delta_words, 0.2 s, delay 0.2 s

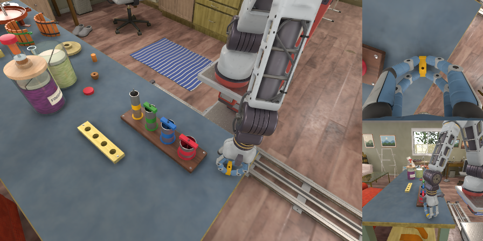R 204 599 305, 0 100 0, 96 0 -27, 11, tips 18 -13 146, 18 14 146, -18 13 146, -18 -14 146. Camera 623, 5 77 64, 100 -6 0

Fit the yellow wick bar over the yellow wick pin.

R left 5 up 85 away 3 cw 2 close 11t500507497i500488495m500487495r500512495
